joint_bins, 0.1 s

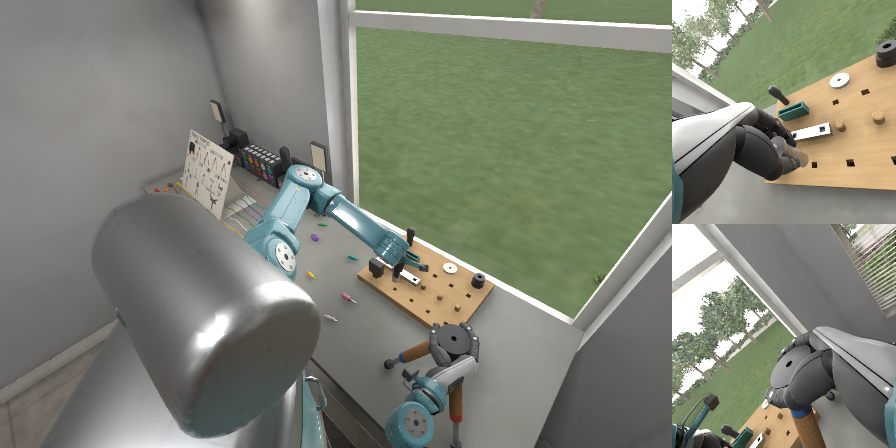R joints 49 4 -83 97 150 41 -18, 421 228 233, 8 99 -9, 100 -9 -3, 35, tips 15 21 123, 24 74 124, 7 68 124. L joints 34 86 -54 123 40 -88 120, 354 498 119, 0 0 -100, -25 -97 0, 14, tips 16 -31 124, 25 -57 125, 5 -61 125. Torso joints 343. Base. Camera 215 -142 863, -4 76 -65, 100 0 -6

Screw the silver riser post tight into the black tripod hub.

128 128 128 128 128 128 128 53 128 128 128 128 128 128 128 128 128 133 129 133 134 135 119 125 0 128 128 128 128 128 128 129 129 127 128 128 128 128
